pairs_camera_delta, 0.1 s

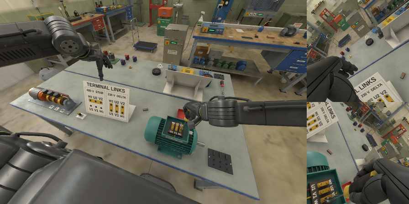R 163 68 474, 7 62 78, -25 -75 61, 22, tips 10 28 105, 18 61 105, 4 65 104, -10 59 102, -23 60 92. L -220 -139 477, 0 65 76, -12 76 -64, 81, tips 13 10 103, 18 -89 104, 3 -90 105, -11 -90 102, -24 -88 86. Base. Camera 802, 0 -64 -76

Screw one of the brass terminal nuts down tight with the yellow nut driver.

R: position x=-7 y=-1 z=+5 rotation rx=+0.5 ry=+21.9 rz=+26.0 grip=-15 thumb thumb_x=+6 thumb_y=+26 thumb_z=-11 index index_x=-1 index_y=-16 index_z=-4 middle middle_x=+0 middle_y=-10 middle_z=-2 little little_x=+0 little_y=+1 little_z=+0 | L: position x=-1 y=-1 z=+2 rotation rx=-0.1 ry=+0.1 rz=-0.1 | base forward=+0 left=+0 turn_left=+0.0
